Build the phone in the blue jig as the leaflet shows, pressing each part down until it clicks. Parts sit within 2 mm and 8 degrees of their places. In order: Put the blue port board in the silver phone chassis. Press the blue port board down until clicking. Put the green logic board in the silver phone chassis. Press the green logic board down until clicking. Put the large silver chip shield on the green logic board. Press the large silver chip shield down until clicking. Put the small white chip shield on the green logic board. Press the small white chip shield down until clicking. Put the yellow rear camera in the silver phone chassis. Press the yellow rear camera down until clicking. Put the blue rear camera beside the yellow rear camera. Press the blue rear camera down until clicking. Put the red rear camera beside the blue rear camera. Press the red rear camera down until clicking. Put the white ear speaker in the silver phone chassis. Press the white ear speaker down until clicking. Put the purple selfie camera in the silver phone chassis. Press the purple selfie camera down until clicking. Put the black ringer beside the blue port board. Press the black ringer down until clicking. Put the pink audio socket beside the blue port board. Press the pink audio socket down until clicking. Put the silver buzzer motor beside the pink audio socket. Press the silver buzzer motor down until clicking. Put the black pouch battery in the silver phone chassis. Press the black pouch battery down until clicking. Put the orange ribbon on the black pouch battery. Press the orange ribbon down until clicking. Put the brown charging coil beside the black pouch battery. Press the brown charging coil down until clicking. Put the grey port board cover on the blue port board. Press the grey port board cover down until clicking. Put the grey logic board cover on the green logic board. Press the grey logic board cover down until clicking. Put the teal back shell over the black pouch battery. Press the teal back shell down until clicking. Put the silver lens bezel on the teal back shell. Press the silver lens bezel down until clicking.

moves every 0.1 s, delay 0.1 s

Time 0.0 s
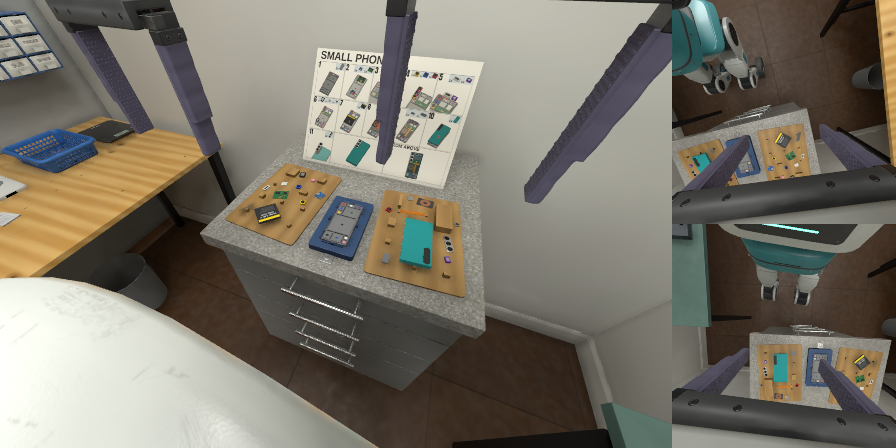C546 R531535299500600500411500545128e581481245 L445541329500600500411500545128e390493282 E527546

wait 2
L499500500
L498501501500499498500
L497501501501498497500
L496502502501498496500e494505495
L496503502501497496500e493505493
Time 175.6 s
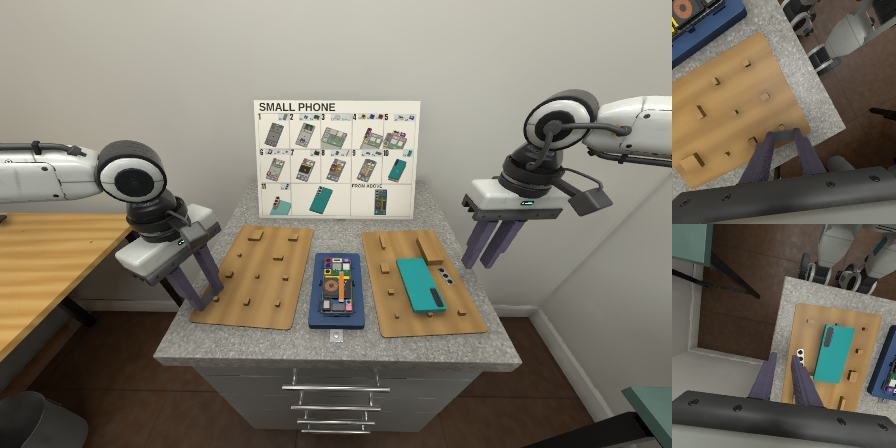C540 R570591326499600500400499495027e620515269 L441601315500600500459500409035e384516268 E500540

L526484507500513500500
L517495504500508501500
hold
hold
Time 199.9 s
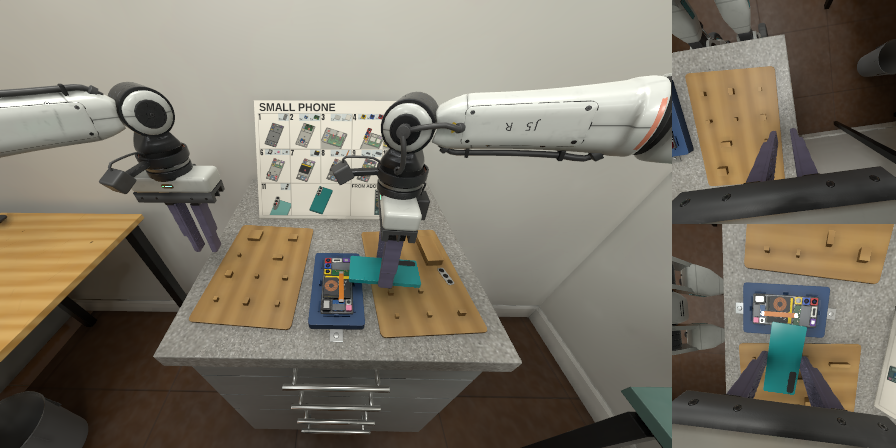C540 R524591322500600496500504600060e591514291 L435591336500600500400500501023e390519277 E500540

R478500499501453502500e484504507
R478500500501453502500
R478500500502453501500
R477501499502453501500
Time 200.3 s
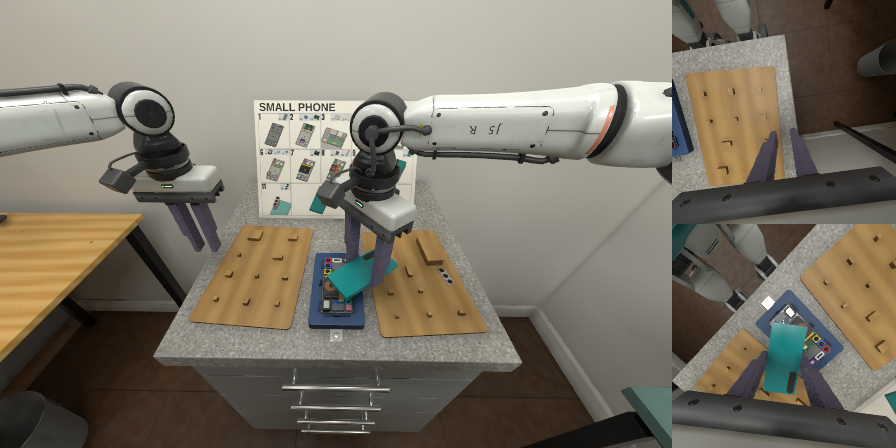C540 R514591322500600497434502575060e584517294 L435591336500600500400500501023e390519277 E500540

R477503499501453501500
R476508500501453500500
R482511500501463500500e482507505
R492511499501480500500
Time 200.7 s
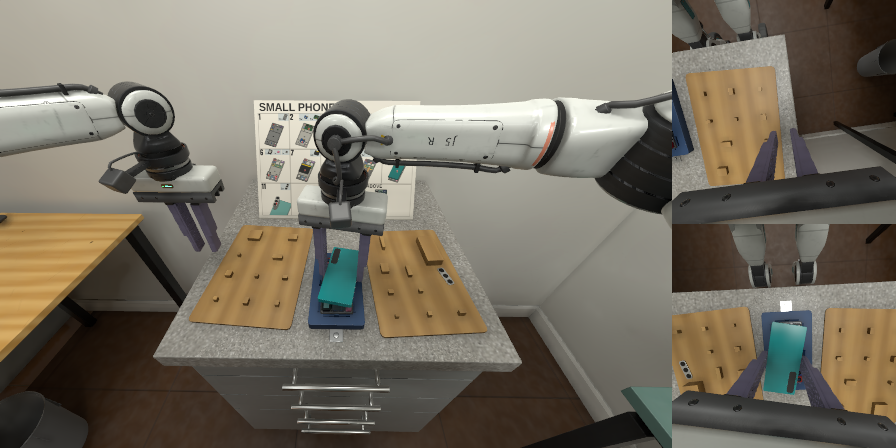C540 R504594321501600499401501514060e575521297 L435591336500600500400500501023e390519276 E500540

R498507500501493501500
R500503500500498501500
R501501500
hold
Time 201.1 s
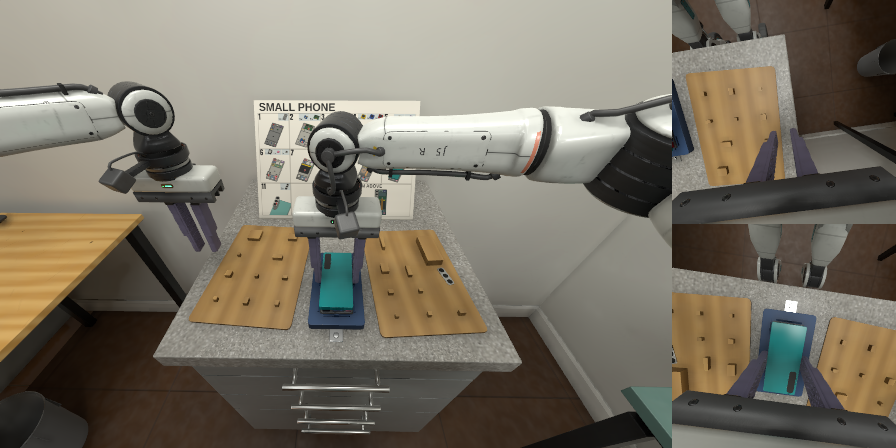C540 R502596321500600500400500502060e573522298 L435591336500600500400500501023e390519276 E500540

R500500500
R500501500
R500503499
R500504499
R501504499
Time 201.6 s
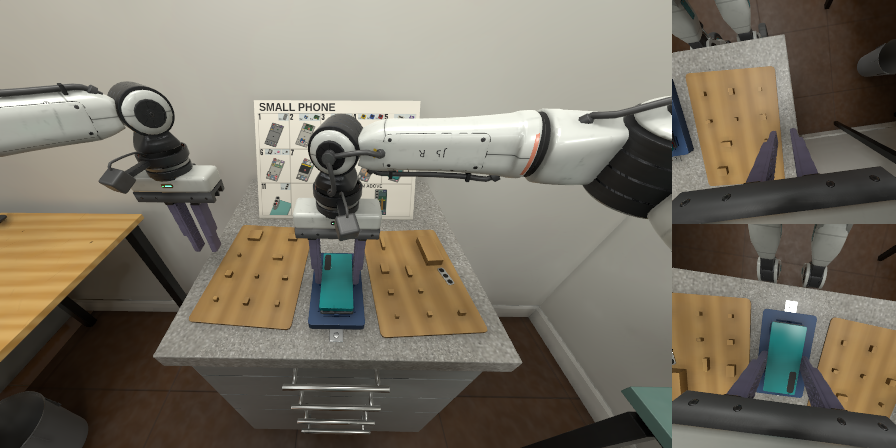C540 R503597321500600500400500502060e573523298 L435591336500600500400500501023e390519276 E500540

R501503500
R500503500
R500502500500499499500
hold
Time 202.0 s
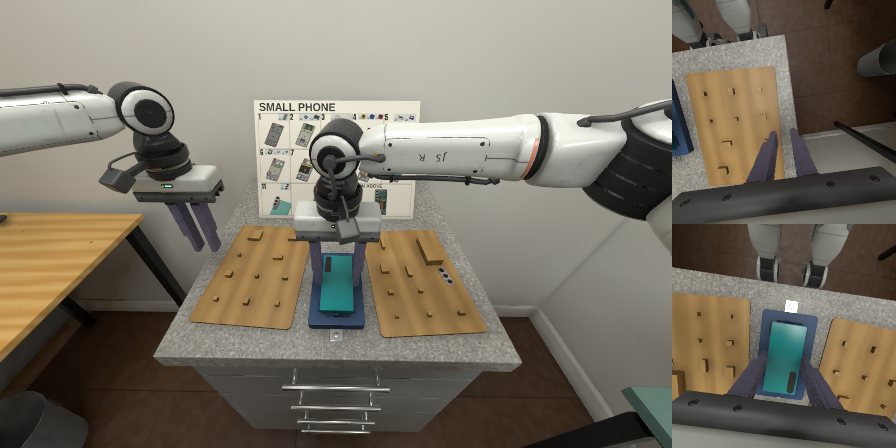C540 R503598321500600500400500502060e574524298 L435591336500600500400500501023e390519277 E500540

R500501500500500500500
hold
hold
R500501500500500500510
R500501500500500500505
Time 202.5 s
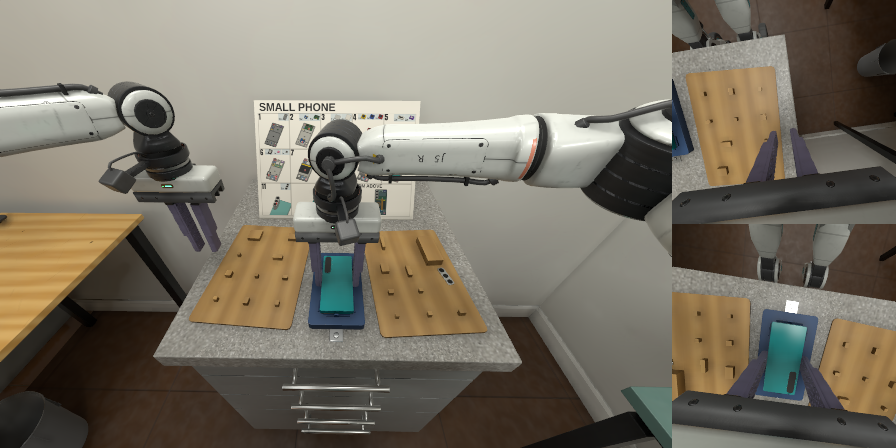C540 R503599321500600500400500501060e573524298 L435591336500600500400500501023e390519277 E500540

hold
hold
R500498500
R500494500
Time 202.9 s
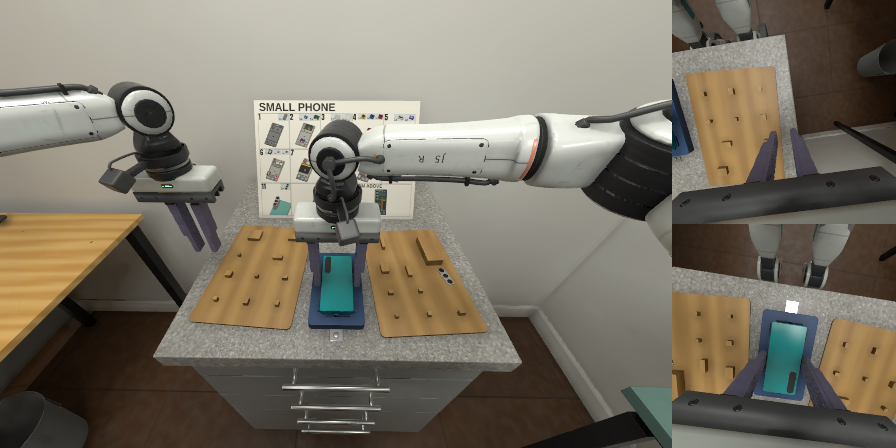C540 R503599321500600500400500501065e574524298 L435591336500600500400500501023e390519277 E500540

R504494501
R512497500
R519500500
R520500500
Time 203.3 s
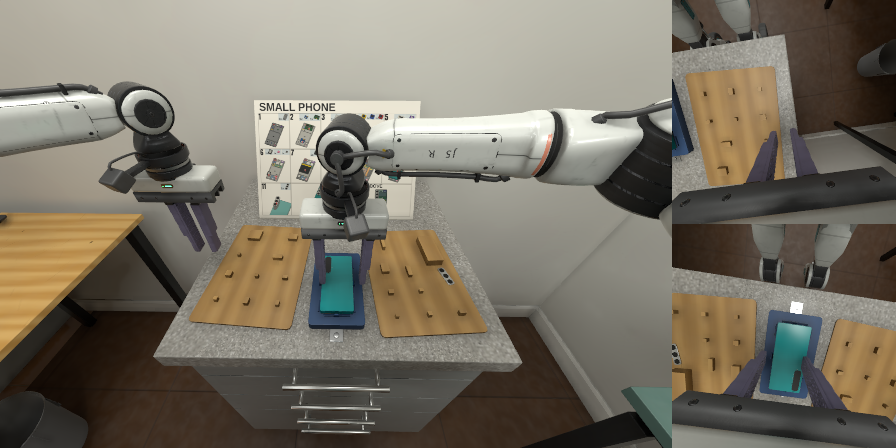C540 R506597321500600500400500501065e576523297 L435591336500600500400500501023e390519276 E500540

R516501500
R509502500
R504506500
R501511500
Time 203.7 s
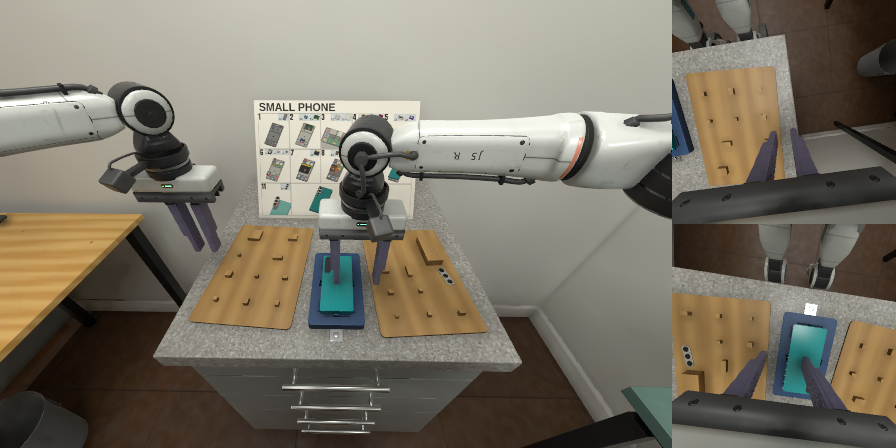C540 R512598321500600500400500501065e582523296 L435591336500600500400500501023e390519277 E500540

R500515500
R501520499
R501521499
R501521499
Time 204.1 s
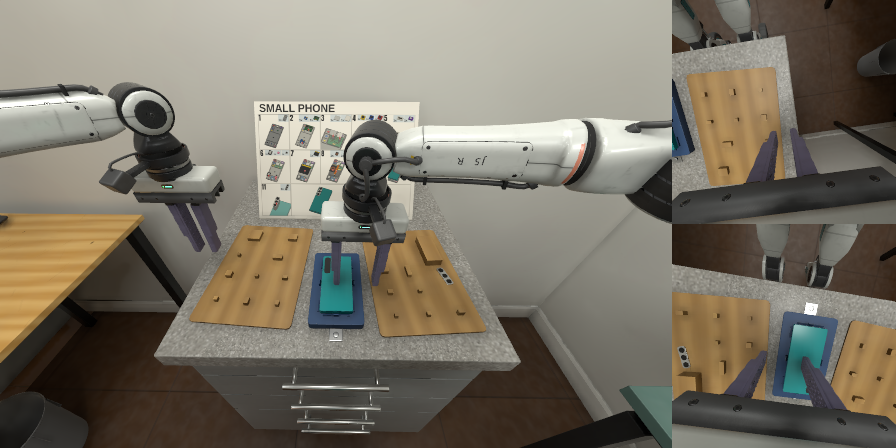C540 R512599322497600501400497501064e583525297 L435591337500600500400500501023e390519277 E500540

R501515499
R501506499
R501499499
R501496499
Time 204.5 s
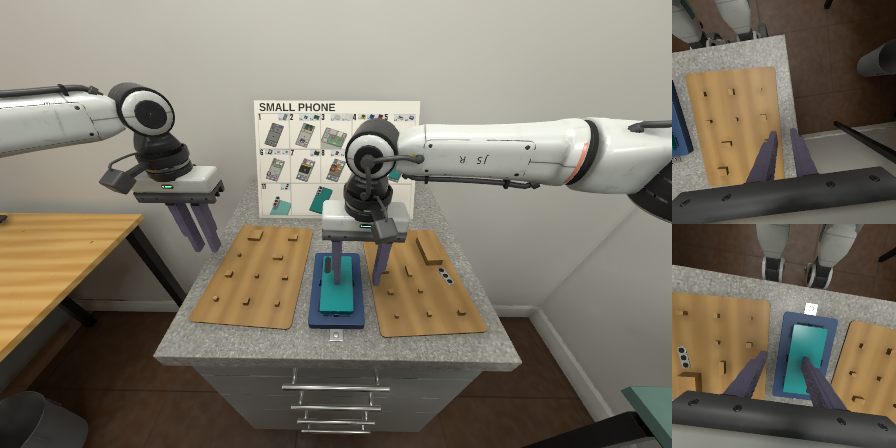C540 R512598321498600500400498501065e584524296 L435591336500600500400500501023e390519277 E500540

R500495500
hold
R500499500
hold
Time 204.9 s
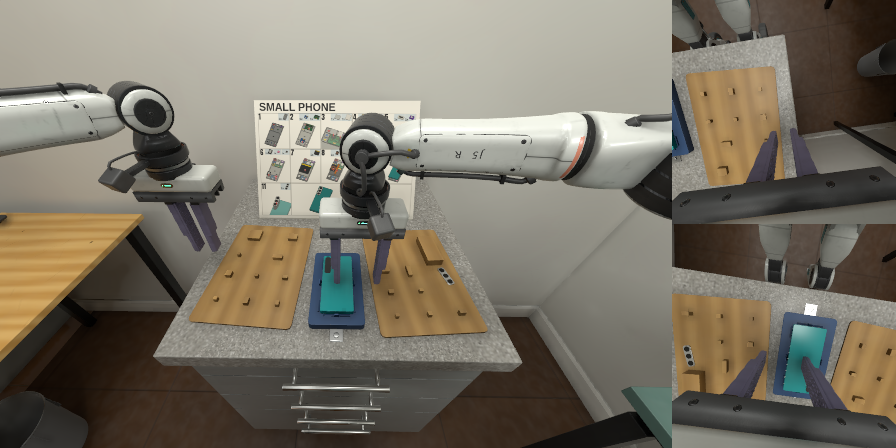C540 R512597321500600500400500501065e582523296 L435590336500600500400500501023e390519276 E500540

hold
R514494503500499500460e512494495
R530489507500496500460
R544491509500493500460
R551496510500492500464
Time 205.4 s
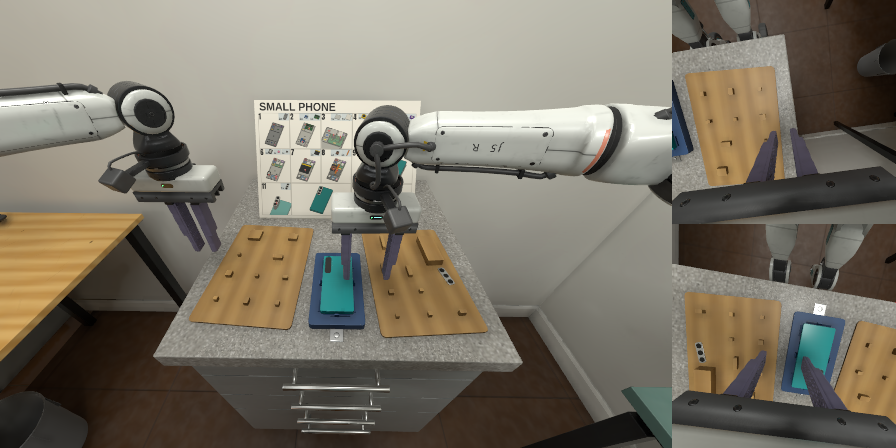C540 R519594323500600500400500498056e588521294 L435590336500600500400500501023e391519276 E500540

R554499511500491500500
R555501512500490500500
R552502511500491500500e531504480
R547504510500492499500e525503482
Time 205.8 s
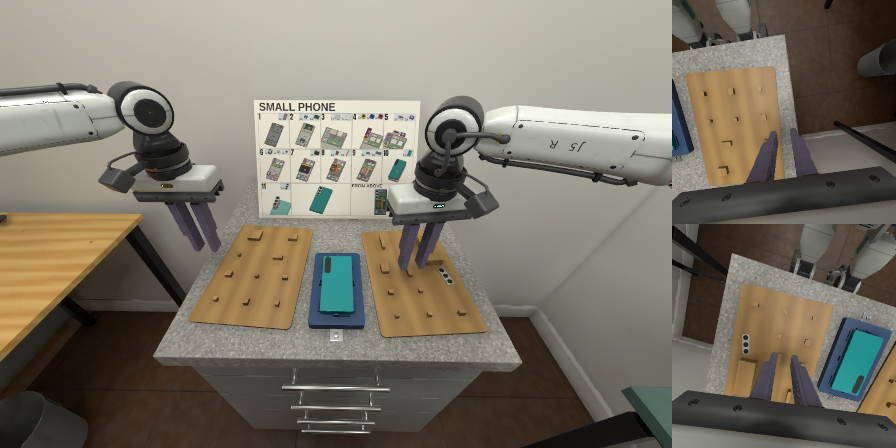C540 R542593328499600500401499484025e605524286 L435590336500600500400500501023e390519276 E500540

R535505508500494499500e517504487
R523507505500497499500
R511505503
hold
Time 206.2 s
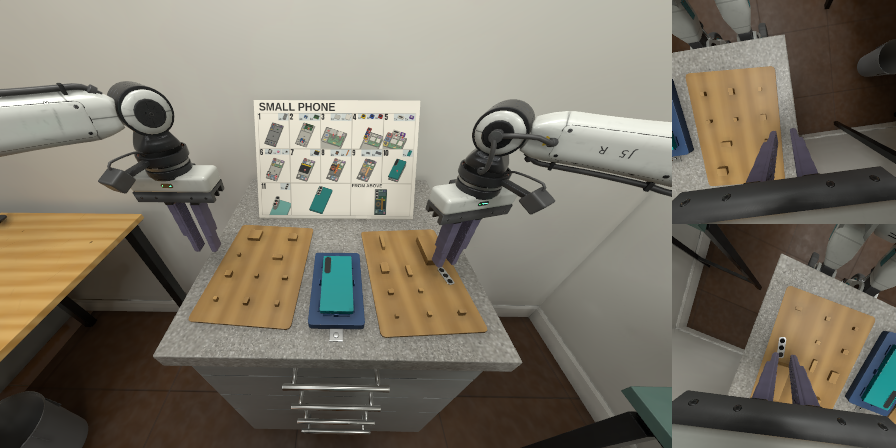C540 R558595331500600500403500476020e613526280 L435590336500600500400500501023e390519276 E500540

R500500500500500500500
hold
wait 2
R501506494500499500500
R502512489
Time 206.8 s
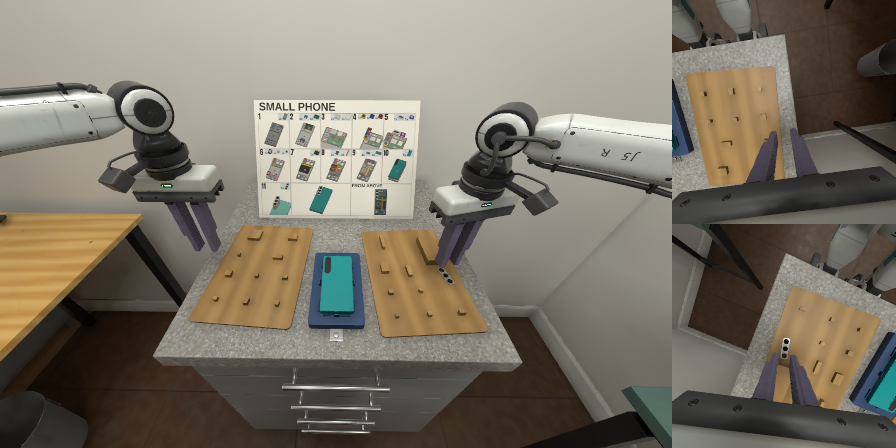C540 R559596331500600500403500476020e614526279 L435590336500600500400500501023e390519276 E500540

R502514491
R500513497
R499510500
R500507501
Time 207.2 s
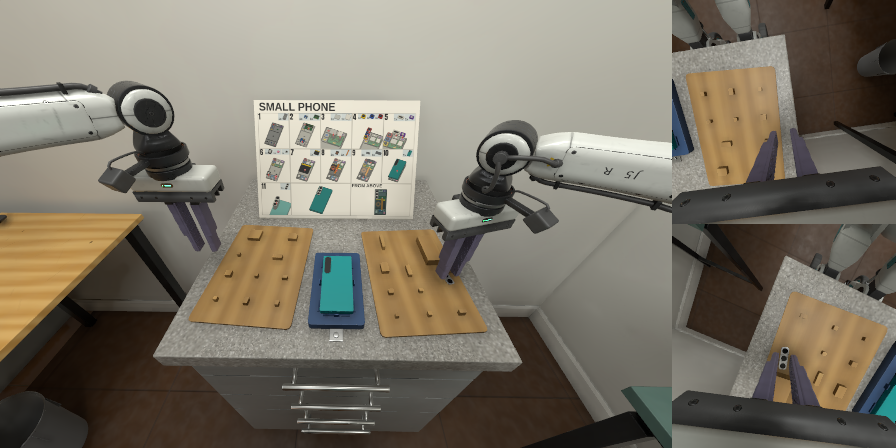C540 R560601328500600500403500475020e616528278 L435590336500600500400500501023e390519277 E500540

R500504500
hold
hold
R500501500500500500492
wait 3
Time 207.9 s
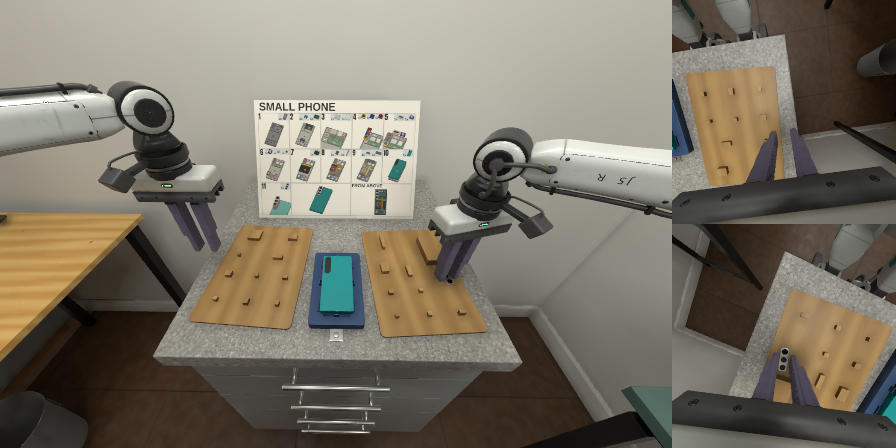C540 R560603328500600500403500475021e616529278 L435590336500600500400500501023e390519277 E500540

hold
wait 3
R500500500
R500498500
R500490500
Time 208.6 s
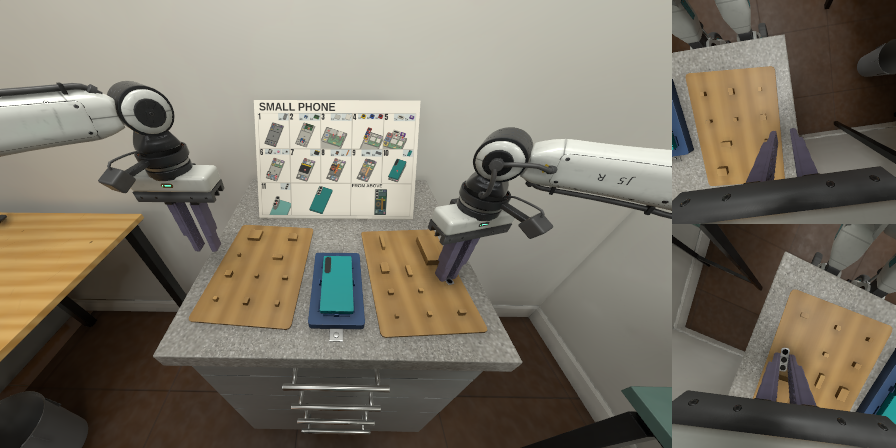C540 R560603328500600500403500475015e616529278 L435590336500600500400500501023e390519276 E500540

R498477500
R485473501500502500500
R464478502500505500500
R448487503499507500500e465487525
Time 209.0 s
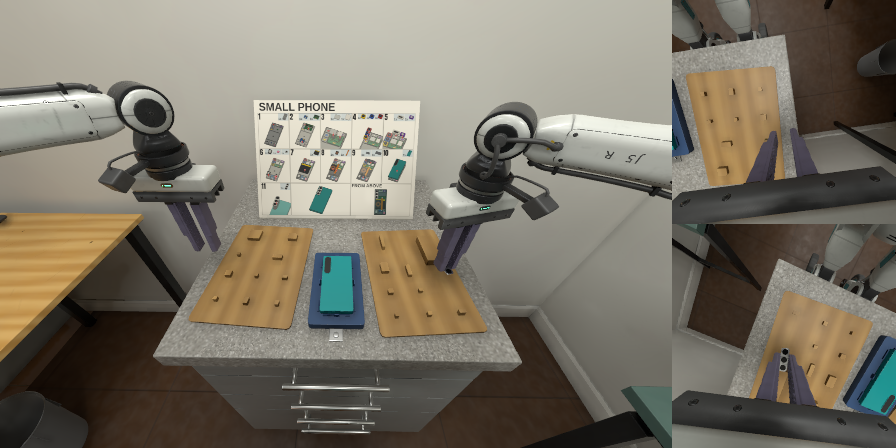C540 R555594329500600500403500477015e614526279 L435590336500600500400500501023e390519277 E500540

R442495504499507500500e456489528
R440500503500507500500
R440501503500508500500
R440500503500508500500
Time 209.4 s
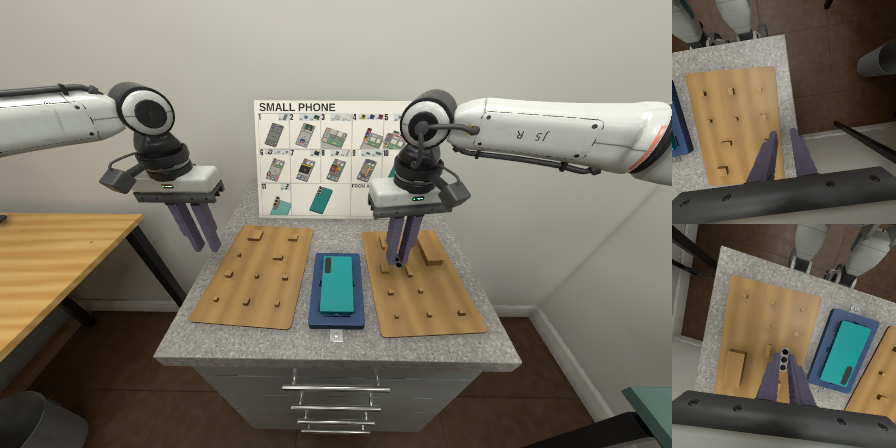C540 R529592330500600499401500488015e596522291 L435591336500600500400500501023e390519277 E500540

R440500503501508501500
R445501503501507501500
R455504503501505501500
R470507502
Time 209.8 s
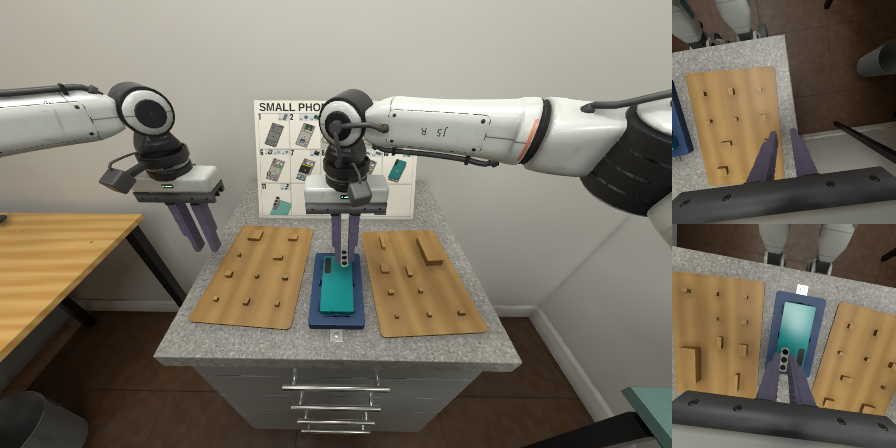C540 R504592331501600499400501500015e573522298 L435591336500600500400500501023e390519277 E500540

R486509501500501500500
R497507501
hold
hold
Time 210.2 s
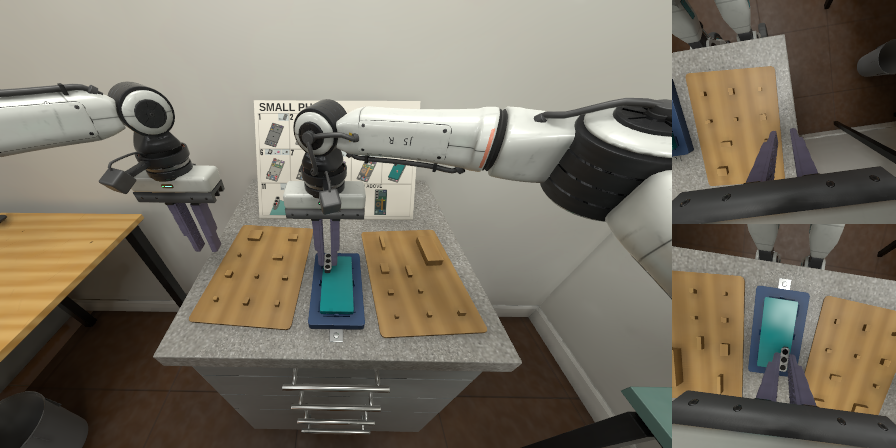C540 R498595331501600499400501501015e565524299 L435591336500600500400500501023e390519276 E500540

hold
R499502499501500501500
R499504499
R500504500
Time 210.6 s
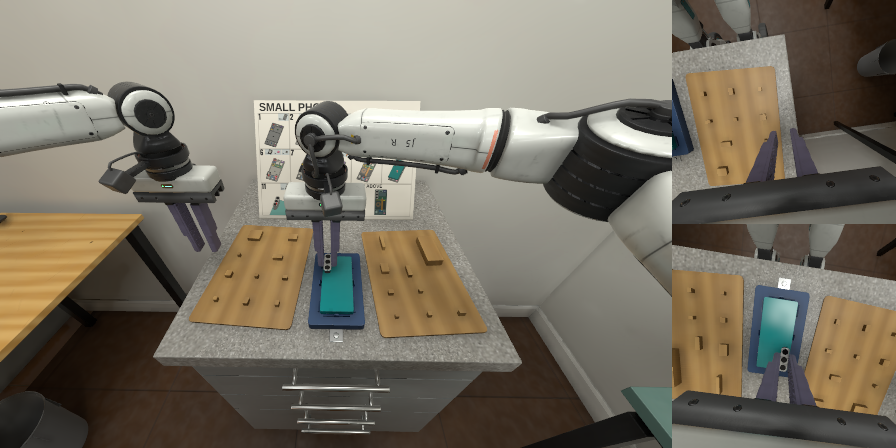C540 R498596331500600500400500501015e565524299 L435591336500600500400500501023e390519277 E500540

R500504500
R500503500
R500503500
hold
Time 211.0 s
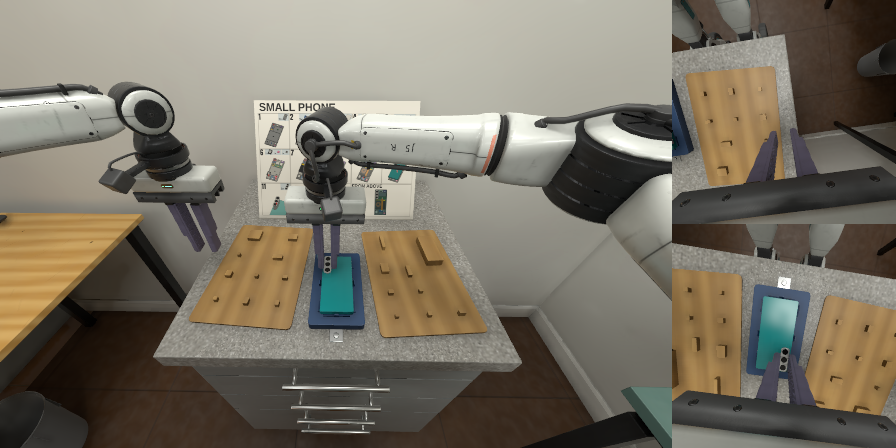C540 R498598331500600500400500501015e566525299 L435591336500600500400500501023e390519277 E500540

hold
R500501500500500500505
hold
hold
hold
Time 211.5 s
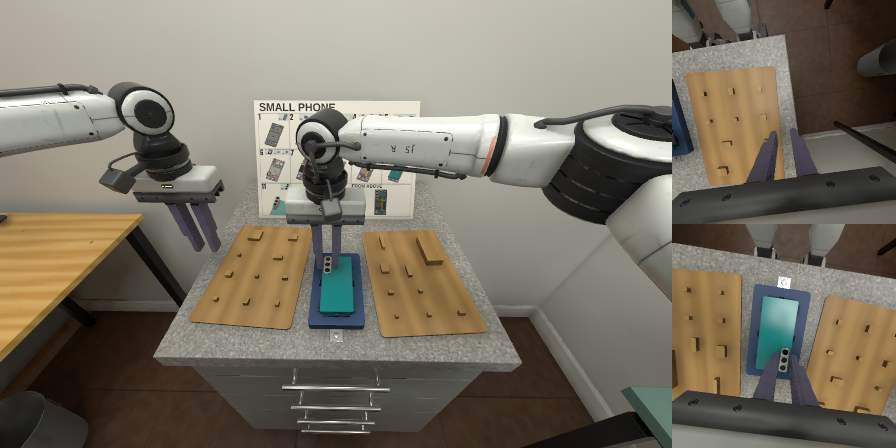C540 R498598331500600500400500501020e566525299 L435591336500600500400500501023e390519277 E500540

R500499500
R500496500
R501494500
R507497501e505495499
R512500500
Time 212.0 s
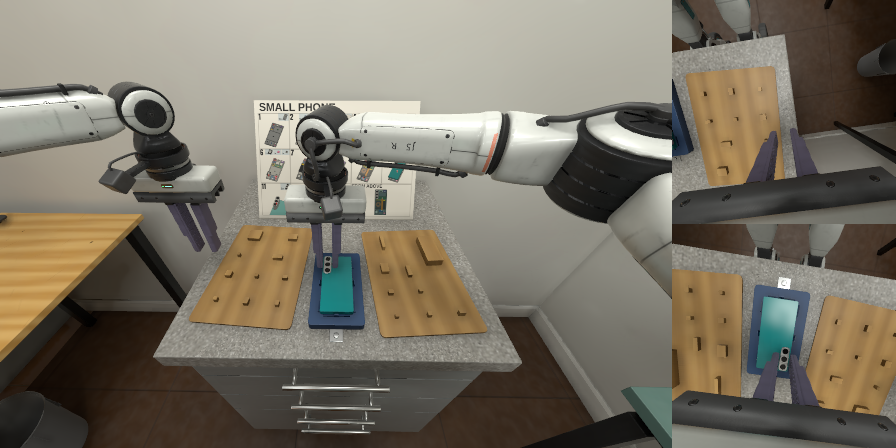C540 R498597331500600500400500501020e566525299 L435591336500600500400500501023e390519277 E500540

R510502500
R505503500
R501507500
R500510500
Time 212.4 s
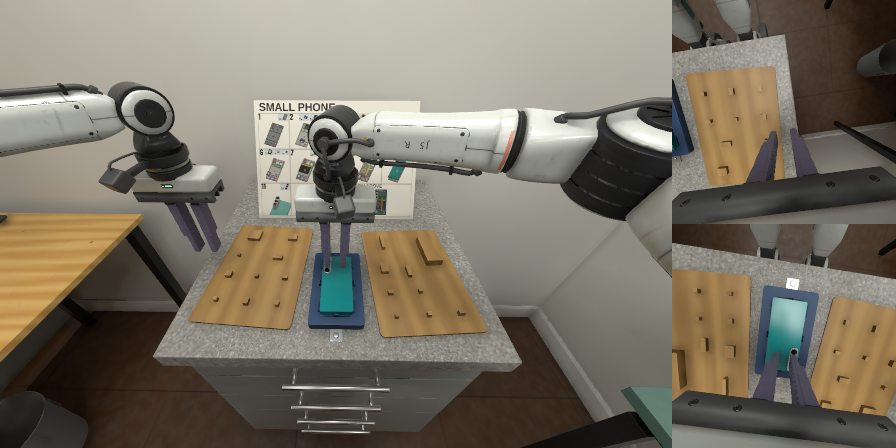C540 R502597331500600500400500501020e569524298 L435591336500600500400500501023e390519276 E500540

R500512500
R500515500
hold
hold
